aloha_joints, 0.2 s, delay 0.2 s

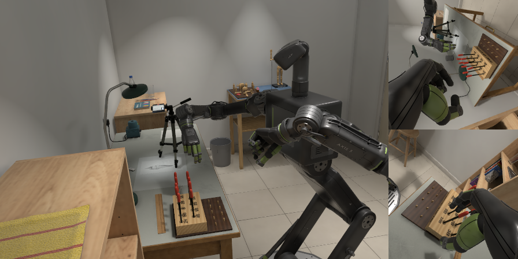R joints 53 61 -44 107 105 -79 -46, 415 -221 223, 1 4 -100, 9 99 4, 60, tips 15 9 124, 24 84 125, 6 85 125, -10 41 65, -22 39 59. L joints 39 85 -6 122 127 -70 -81, 373 262 401, 65 -18 -74, 28 96 2, 10, tips 18 -29 106, 18 -64 108, 7 -44 74, -10 -40 66, -21 -39 60. Torso joints 414. Base. Camera 788 1033 837, -27 -90 -34, -94 32 -8
[0.674, 1.484, -0.112, 2.135, 2.214, -1.225, -1.419, 0.10, 0.018, -0.029, 0.106, 0.018, -0.064, 0.108, 0.007, -0.044, 0.074, -0.010, -0.040, 0.066, -0.021, -0.039, 0.060, 0.924, 1.062, -0.761, 1.875, 1.828, -1.381, -0.797, 0.63, 0.015, 0.009, 0.124, 0.024, 0.084, 0.125, 0.006, 0.085, 0.125, -0.010, 0.041, 0.065, -0.022, 0.039, 0.059, 0.414, 0.000, 0.000, 0.000]

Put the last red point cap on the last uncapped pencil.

[0.676, 1.482, -0.114, 2.135, 2.211, -1.227, -1.418, 0.10, 0.018, -0.029, 0.106, 0.018, -0.064, 0.107, 0.006, -0.043, 0.074, -0.010, -0.040, 0.066, -0.021, -0.039, 0.060, 0.671, 1.329, -0.716, 1.926, 1.939, -1.257, -1.057, 0.62, 0.015, 0.009, 0.124, 0.024, 0.085, 0.125, 0.007, 0.084, 0.125, -0.010, 0.041, 0.065, -0.022, 0.040, 0.059, 0.414, 0.000, 0.000, 0.000]
